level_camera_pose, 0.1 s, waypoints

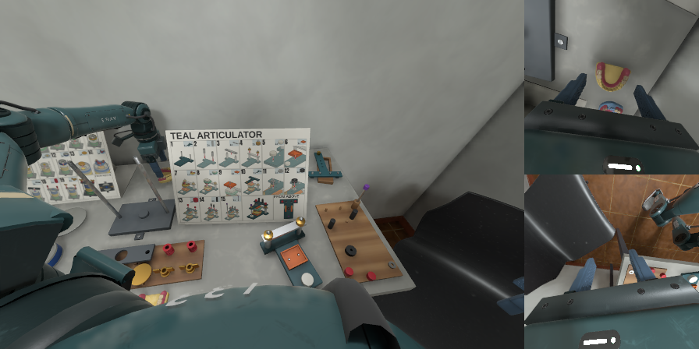R 453 387 94, -1 100 0, -87 0 -49, 60. L -374 470 532, 0 100 0, -22 0 97, 85. Base. Head 22 44. Camera 537, 0 70 72, 100 0 0
R613597274499600500413500451060 L406617383500600500478500597085 B500500500 E500500

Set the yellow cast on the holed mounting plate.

R613597274500600500412500452060 L406623383 E496500
